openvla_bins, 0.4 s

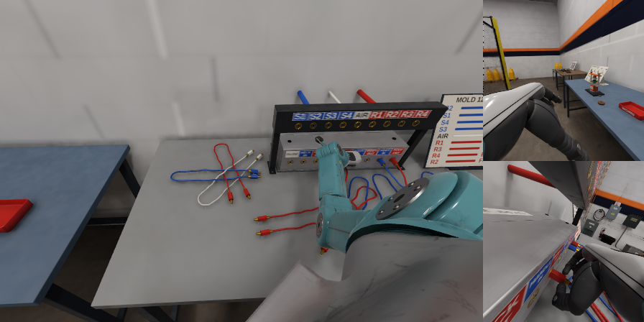R 420 19 836, 17 39 91, 98 -20 -9, 10, tips 15 30 106, 18 64 109, 6 45 62. L -588 380 153, -30 9 95, 95 8 29, 72, tips 15 12 123, 16 -106 124, 6 -44 74. Base. Head -42 42. Camera 1449, 0 -74 -67

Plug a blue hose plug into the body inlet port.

130 139 82 128 128 128 45 129 126 128 128 130 127 128 127 135 128 128 128 128 128 128 191 128 128 128 128 128 128 128 128 128 128 128 128 128 128
